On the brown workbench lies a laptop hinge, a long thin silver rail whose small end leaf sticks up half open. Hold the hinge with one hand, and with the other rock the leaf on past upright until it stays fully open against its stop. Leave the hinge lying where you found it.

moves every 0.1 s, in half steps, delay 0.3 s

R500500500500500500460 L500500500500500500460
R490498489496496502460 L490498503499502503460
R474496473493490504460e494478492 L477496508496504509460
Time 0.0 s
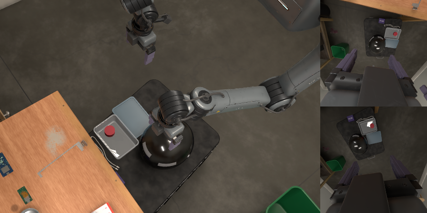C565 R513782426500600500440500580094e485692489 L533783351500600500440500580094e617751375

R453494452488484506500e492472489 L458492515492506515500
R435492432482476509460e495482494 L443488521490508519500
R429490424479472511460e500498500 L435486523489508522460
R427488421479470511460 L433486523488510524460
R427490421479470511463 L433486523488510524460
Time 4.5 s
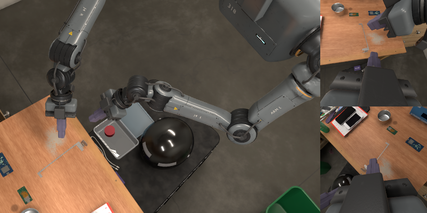C565 R451815357499577436400500502000e486731463 L475813373433570477467500595000e599780359

R500538500e500540500 L500540500e500540500
R500540500e500540500 L500540500e500540500
R500540500e500540500 L500540500e500540500
R500538500e500538500 L500538500e500540500
R500532500e497536504 L500532500e499540498
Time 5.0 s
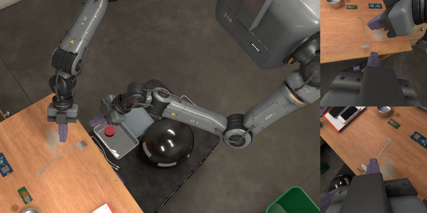C565 R451826357499577436400500502000e486742463 L475824373433570477467500595000e598792359

R500522500e497528504 L500522500e499534498
R498514501e499516503 L500514500e500520500
Le500506500
R500502500
hold
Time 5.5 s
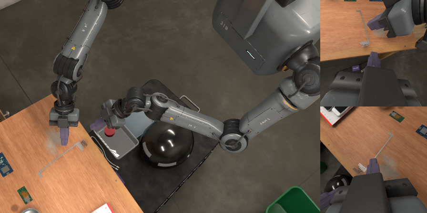C565 R451835357499577436400500502000e485752464 L475833373433570477467500595000e598802359

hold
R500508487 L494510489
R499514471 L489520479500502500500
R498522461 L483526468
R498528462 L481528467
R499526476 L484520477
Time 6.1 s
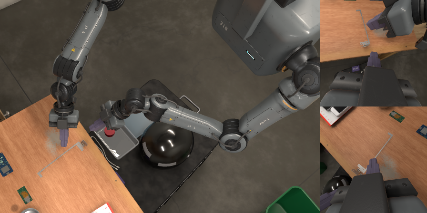C565 R451836356499577436400500502000e486753462 L474834371433570477468500595000e598803359

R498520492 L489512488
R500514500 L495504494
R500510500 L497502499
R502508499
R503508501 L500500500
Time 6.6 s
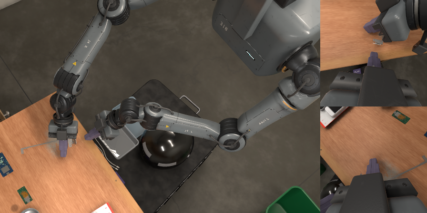C565 R450842349499577436400500502000e490757451 L470840365433570477468500595000e596802360

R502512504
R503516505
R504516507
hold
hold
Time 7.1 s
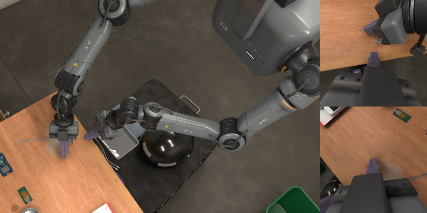C565 R451844349499576435400500502000e491759451 L470840365432570477468500595000e596802360

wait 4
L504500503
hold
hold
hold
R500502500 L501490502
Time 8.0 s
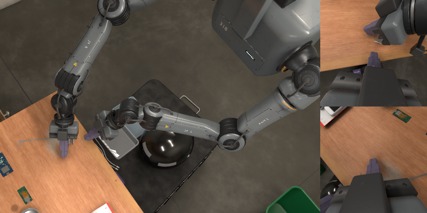C565 R451844349499576435400500502000e491759452 L470839365432570477468500595000e596802360

R495486496504504498500 L501478502500502500500
R488470502502516499500 L496474502500516500500
R478458514501530502500 L489478501500532500500
R469464527500538500500 L481488499500538500500
R466476534500538500500 L477498499500538500500
R464492539500538500500e490496537 L477506499500538500500
